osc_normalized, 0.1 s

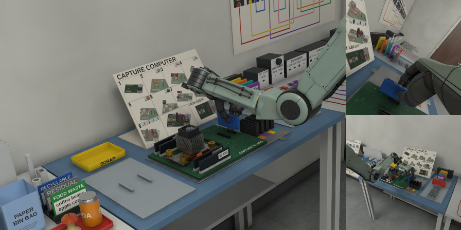R 697 -79 879, 12 -23 -97, -1 -97 23, 12, tips 19 40 149, 30 70 150, 8 71 150, -13 51 67. Base. Camera -389 1007 1493, 74 -56 -36, -63 -76 -11

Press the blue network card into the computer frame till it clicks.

[0.002, 0.000, -0.019, 0.000, 0.000, 0.000, 1.00, 0.000, 0.000, 0.000, 0.000, 0.000, 0.000, 0.000, 0.000, 0.000, 0.000, 0.000, 0.000, 0.000, 0.000, 0.000]
